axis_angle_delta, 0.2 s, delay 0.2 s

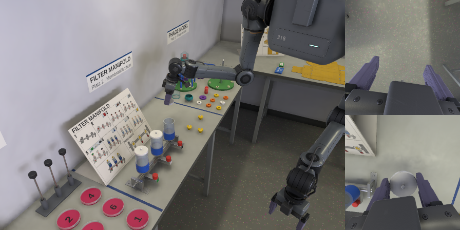R 338 -518 179, 12 -16 -98, -77 -63 1, 56. L 438 275 61, 0 0 -100, 0 -100 0, 94. Base. Camera 1116 437 904, -54 -63 -56, -76 65 0

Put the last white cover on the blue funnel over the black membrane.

right position: 5.8 7.0 2.7; rotation: 0.81 -0.46 0.37 0.3; gripper: 4.6
left position: 0.0 0.0 0.0
base: 0.0 0.0 0.0
